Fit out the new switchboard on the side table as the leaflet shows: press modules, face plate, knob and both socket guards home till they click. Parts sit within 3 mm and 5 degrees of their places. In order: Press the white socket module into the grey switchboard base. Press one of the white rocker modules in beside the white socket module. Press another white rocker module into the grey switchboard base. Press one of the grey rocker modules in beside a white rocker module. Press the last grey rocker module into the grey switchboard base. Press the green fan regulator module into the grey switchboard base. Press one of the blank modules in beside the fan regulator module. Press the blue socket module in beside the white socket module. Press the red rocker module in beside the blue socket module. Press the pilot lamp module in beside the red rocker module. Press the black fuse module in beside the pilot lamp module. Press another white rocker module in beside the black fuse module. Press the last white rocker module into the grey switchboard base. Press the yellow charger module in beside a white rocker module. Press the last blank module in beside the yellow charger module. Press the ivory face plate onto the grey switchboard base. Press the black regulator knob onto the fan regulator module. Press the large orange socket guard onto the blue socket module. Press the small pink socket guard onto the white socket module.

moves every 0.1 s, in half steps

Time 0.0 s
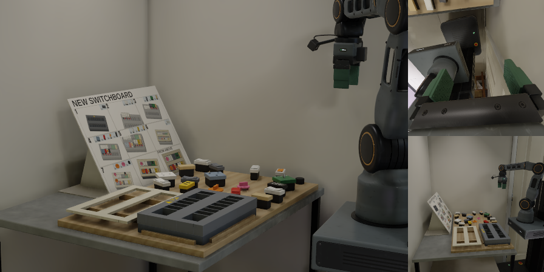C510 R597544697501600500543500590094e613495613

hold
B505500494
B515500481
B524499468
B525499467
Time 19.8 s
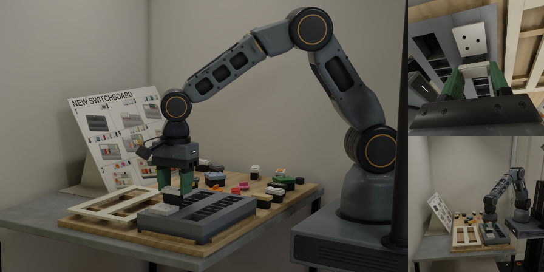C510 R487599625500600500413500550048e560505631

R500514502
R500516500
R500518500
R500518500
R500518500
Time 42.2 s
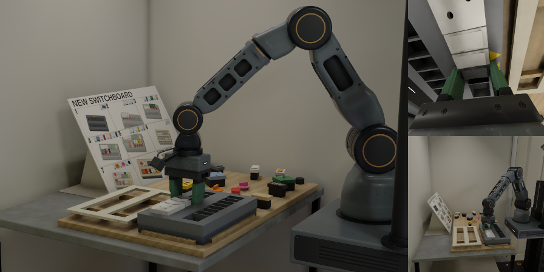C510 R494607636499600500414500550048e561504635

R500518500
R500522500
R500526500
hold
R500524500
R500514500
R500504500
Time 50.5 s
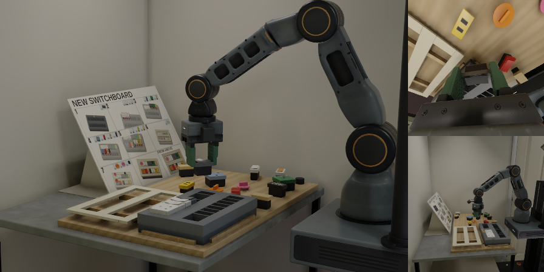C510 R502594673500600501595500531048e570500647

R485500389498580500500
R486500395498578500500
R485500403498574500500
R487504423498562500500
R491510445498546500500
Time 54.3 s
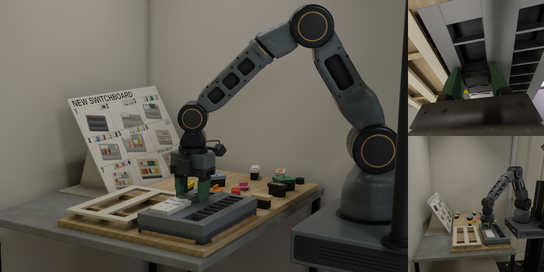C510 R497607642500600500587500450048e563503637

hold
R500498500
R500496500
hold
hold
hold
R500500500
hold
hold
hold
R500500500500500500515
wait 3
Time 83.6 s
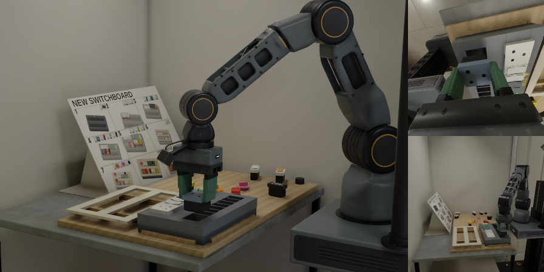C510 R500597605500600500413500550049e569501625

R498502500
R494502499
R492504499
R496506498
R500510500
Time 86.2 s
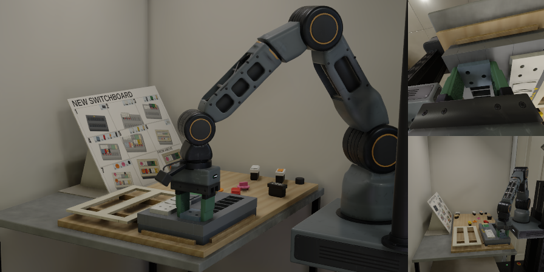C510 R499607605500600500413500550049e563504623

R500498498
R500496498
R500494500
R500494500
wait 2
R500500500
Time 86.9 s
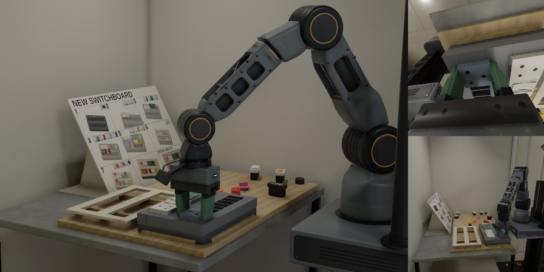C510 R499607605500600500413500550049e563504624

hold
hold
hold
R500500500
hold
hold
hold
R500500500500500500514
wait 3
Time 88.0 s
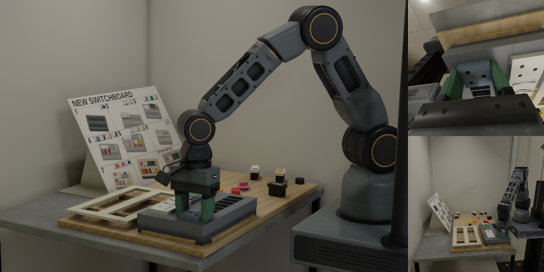C510 R499607605500600500413500550051e563504623

hold
hold
hold
R500494502
R500484502
R502474504500502500500
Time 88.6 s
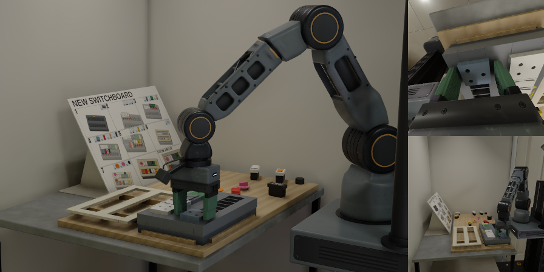C510 R499606605500600500413500550063e564504624

R503464508500504500500
R509468523500512500500
R517478542500522500500
R526490565500532500500
R534496587500542500500
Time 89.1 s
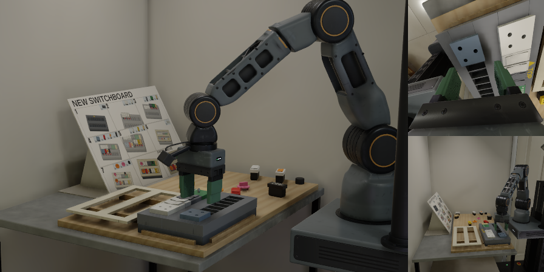C510 R503599614500600500423500563063e571500628

R540500602500548500500
R543500608500548500500
R545500609500550500500
R545500611502550498500
R543500612502550498500
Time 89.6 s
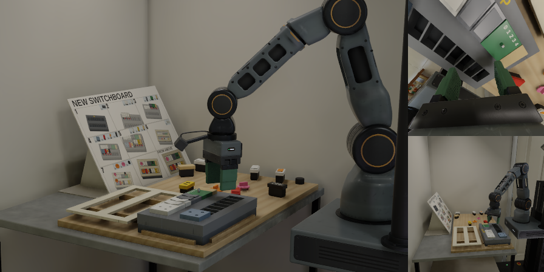C510 R515599644500600499460500592063e581496637

R543500610502550500500
R542502602502546500500
R537506588502542500500
R526516567502534500500
R518526546502522498500
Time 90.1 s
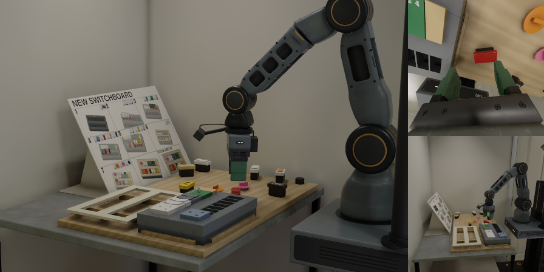C510 R526600669499600500500500600063e585495642

R509526525502512498500
R503518510
R500510502
R500504500500500500500
hold
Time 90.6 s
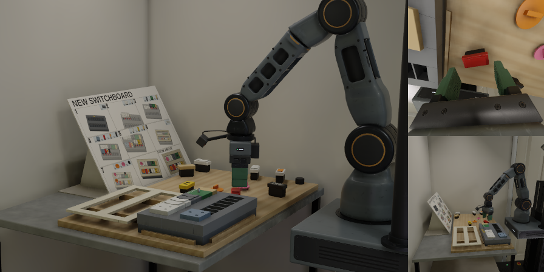C510 R527605672500600500506500600063e582496644

hold
R500508502500498500500
R498518502
R498526502
R500528500
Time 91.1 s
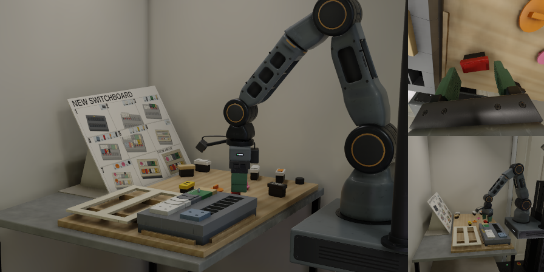C510 R527609672500600500505500600063e579497646

R500524500
R500518500
hold
R500502500
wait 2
R500500500500500500460
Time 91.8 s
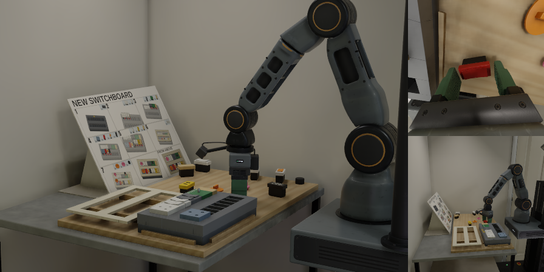C510 R527612672500600500505500600063e577498647

R500500500500500500460
R500500500500500500460
R500500500500500500460
R500500500500500500460
R500500500500500500490
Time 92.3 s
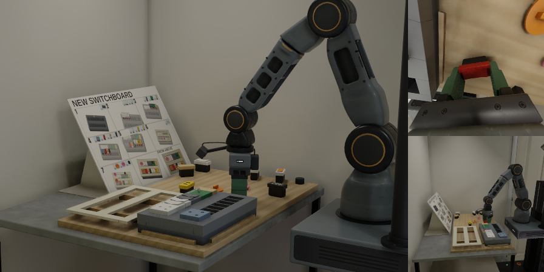C510 R527612672500600500505500600048e577498647

R500494500500500500490
R500484500500500500490
R500466500500498500500
R500444498
R497434488500494500500
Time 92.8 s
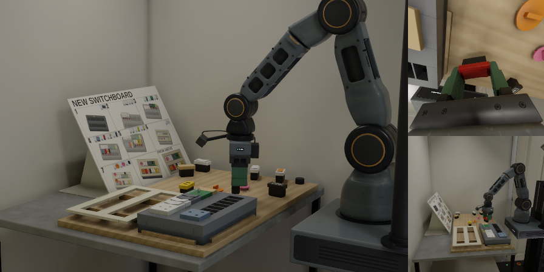C510 R527603672500600500503500600048e582496644

R491438471500484500500
R480454448500470500500
R471472423500456500500
R464488404498446500500
R459498390498440500500
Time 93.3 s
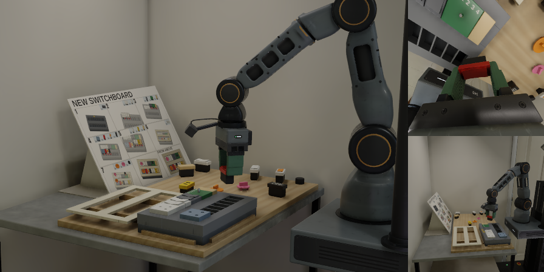C510 R519594652500600501466499594048e587494638

R456500384498440500500
R458500380498438500500
R458502386498440500500
R462502396498444500500
R468506417498452500500
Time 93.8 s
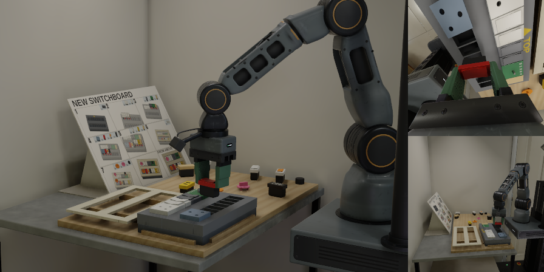C510 R508594622500600500421500562048e579496632

R479512440498464500500
R486514463498478500500
R492512483500490500500
hold
R500502500
hold
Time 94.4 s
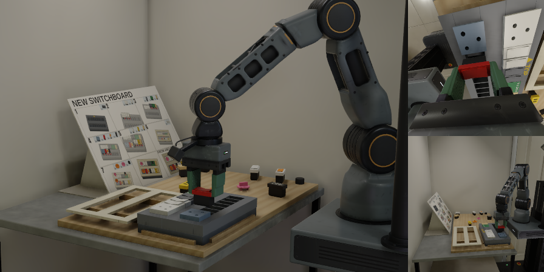C510 R505596615500600500413500550048e574498629

hold
R502506502
R502512502
R500516500
R500518500
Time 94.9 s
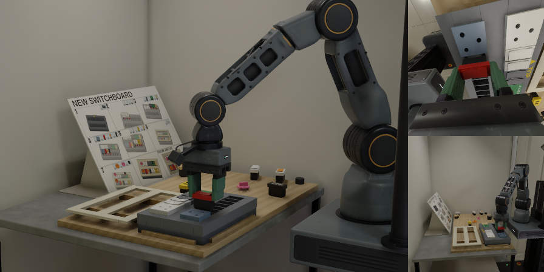C510 R505599615500600500413500550048e572499629

R500518500
R500516500
R500516500
R500518500
R500518500
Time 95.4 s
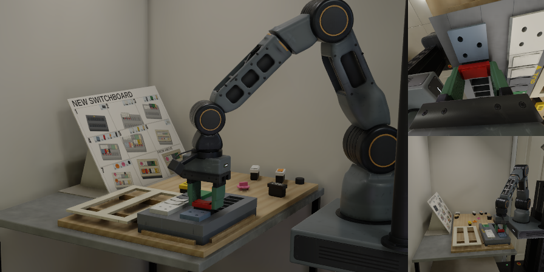C510 R505604615500600500413500550048e570500628

R502518502
R502514502500500500500
R500512502
R500514500
R500516500
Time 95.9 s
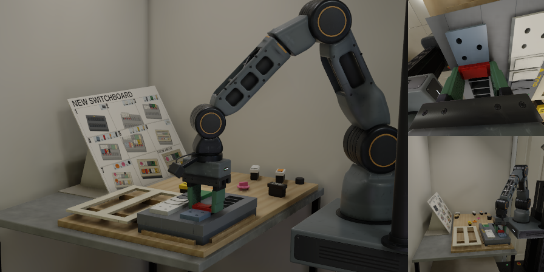C510 R505606615500600500413500550048e569501628

R502518500
R502520500
R502518500
R502520502
R500524502
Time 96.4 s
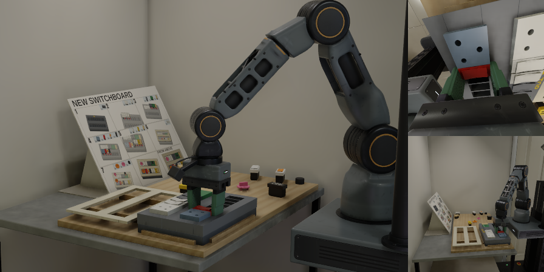C510 R505607615500600500413500550048e567501628

R500526502
R502528500
R502526500
R502514500
R502504502
R502500502
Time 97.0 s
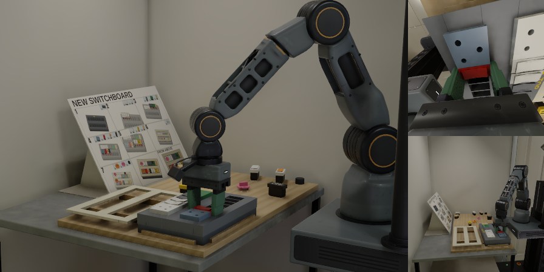C510 R505607615500600500413500550048e568501628

R502498502
hold
hold
R500498500500500500515
hold
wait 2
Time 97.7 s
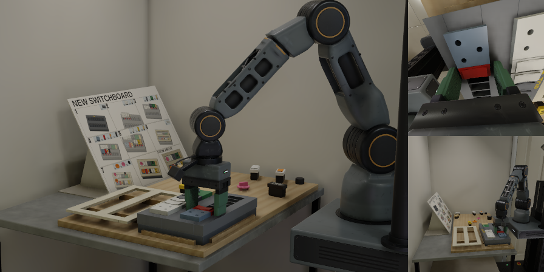C510 R505607615500600500413500550063e568501628

hold
hold
R502496502
R502488502
R502478504500502500500
R503468506
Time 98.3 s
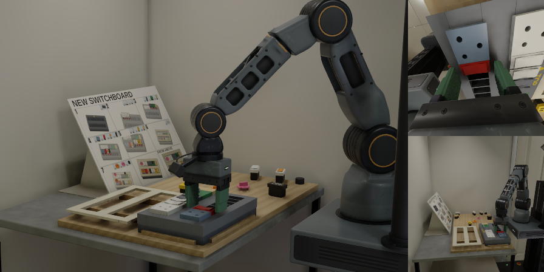C510 R505604616500600500414500550063e570500628

R509466521500506500500
R517476540500514500500
R528488563500522500500
R538496584500528500500
R544500600500532500500
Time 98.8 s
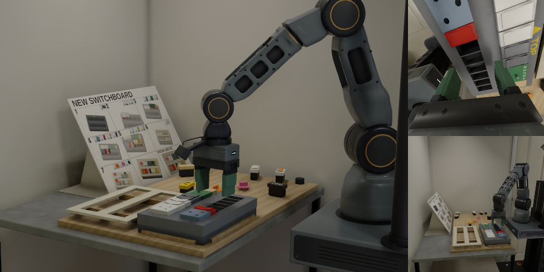C510 R512599629500600500423500563063e579496633

R547500607500534500500
R549500609502536500500
R549500611502534500500
R547502611502534498500
R547502611502534498500
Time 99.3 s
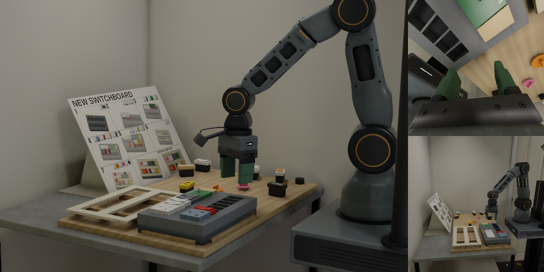C510 R525599659500600499448500585063e588494639

R549500611502534500500
R552500613502534500500
R549500611502534500500
R547500611502534500500
R547500611502534498500
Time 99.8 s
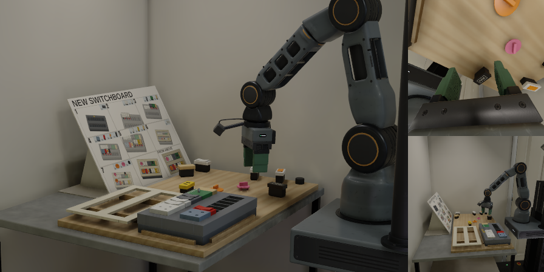C510 R539599689499600499478500597063e589495646

R550500613502534498500
R550502613502534500500
R549500611502534500500
R545502605502534498500
R539506592502530498500
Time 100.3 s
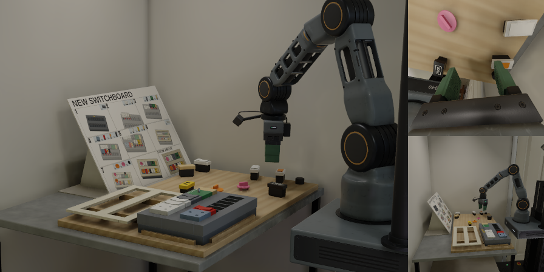C510 R553599719500600500510501599063e587498660

R531514571502524500500
R522524550500516500500
R511526529500510500500
R503522512
R500512502
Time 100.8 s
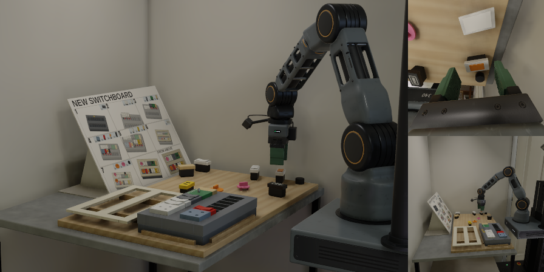C510 R558604730499600499524501597063e586502669

hold
hold
hold
R498510502
R498518502
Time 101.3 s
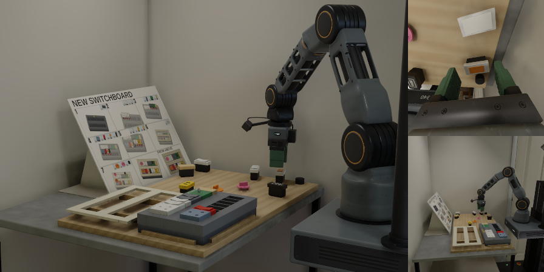C510 R558606731500600500524500597063e586503670

R498526500
R500528500
R500524500
R500518500
R500510500
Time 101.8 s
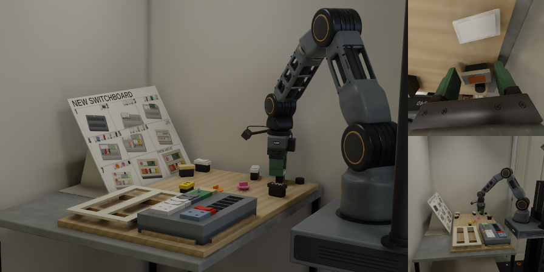C510 R558612731500600500524500597063e584505673

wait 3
R500500500500500500460
R500500500500500500460
R500500500500500500460
hold
R500500500500500500460
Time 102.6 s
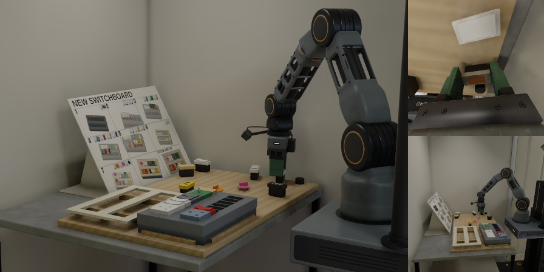C510 R558612731500600500524500597049e584505673

R500500500500500500460
R500500500500500500490
R500498500500500500490
R500494500500500500490
R500484500
R500466498
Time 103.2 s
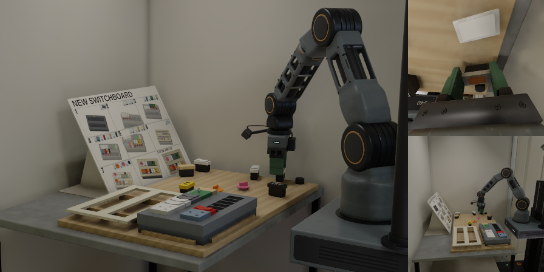C510 R558611731500600500524500597048e584505672

R500444498500502500500
R495434489500508500500
R489438471500514498500
R478454446500526498500
R467474423500538500500
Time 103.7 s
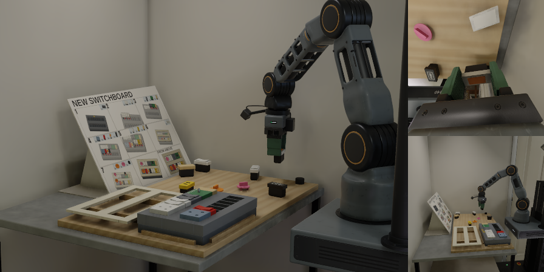C510 R555596724500600500535499594048e588499661

R457488406498546500500
R451496393498552500500
R448500385498554502500
R450500383498554502500
R450500385498554500500
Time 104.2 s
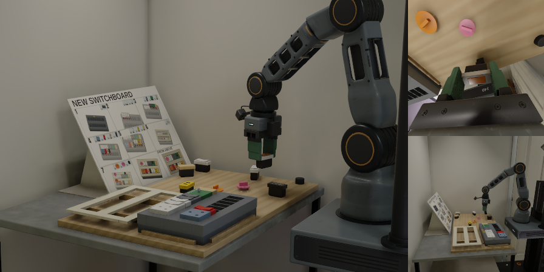C510 R542594695500600501575499566048e591494646

R450502385498554500500
R448502383498554500500
R448500383498554502500
R450500383498554502500
R450500383496554500500
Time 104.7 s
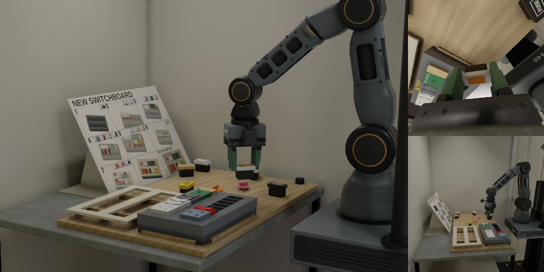C510 R528594663500600501598499520048e592494639

R448502385496554500500
R446502386498554500500
R448500385498552500500
R453500389498552500500
R458500404498548502500
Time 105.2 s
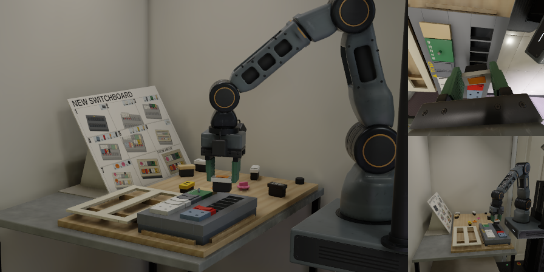C510 R514594633501600501595499470048e583495634

R467502425498538502500
R478506450498526500500
R487510473498514500500
R493512489498506500500
R498512496
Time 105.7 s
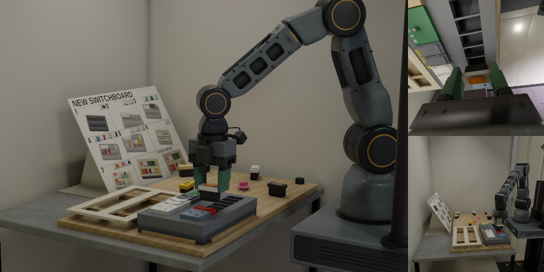C510 R508596621500600500587500450048e577497631

hold
R500502500
hold
hold
R500506502
R500512502
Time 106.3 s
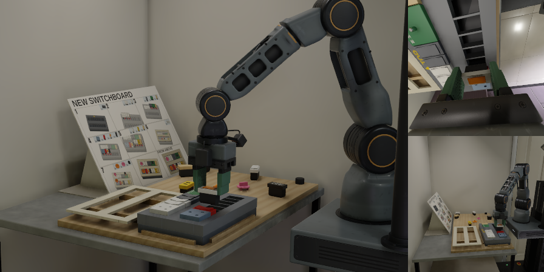C510 R508597621500600500587500450048e576497631

R500516502
R500518500
R500518500
R500516500
R500516500
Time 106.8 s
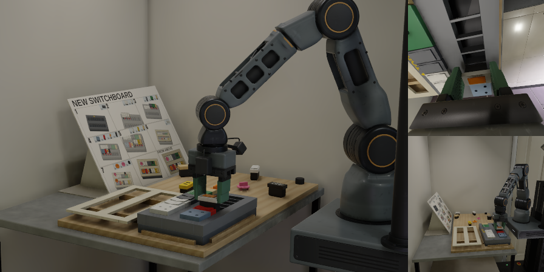C510 R508602621500600500587500450048e573498630

R500518500
R500518500
R500518500
R500514500
R500512500
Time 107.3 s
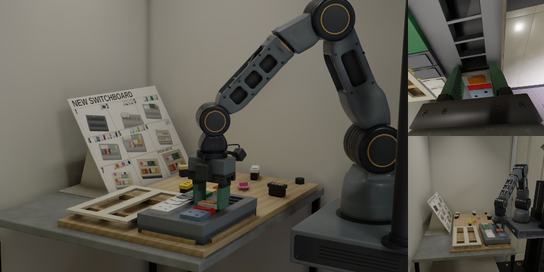C510 R508605621500600500587500450048e571499630

R500516500
R500518500
R500518500
R500516500
R500518500
